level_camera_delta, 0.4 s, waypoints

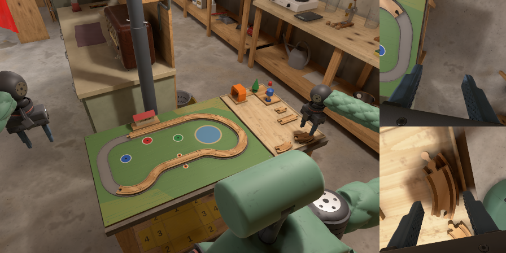R 562 889 927, -1 100 -1, 37 -1 -93, 54. L -500 600 587, 0 100 0, -91 0 -42, 54. Base. Camera 965, -1 68 73, 100 2 0

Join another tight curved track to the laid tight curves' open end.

R504542501501501499500 L499500500 B500500500
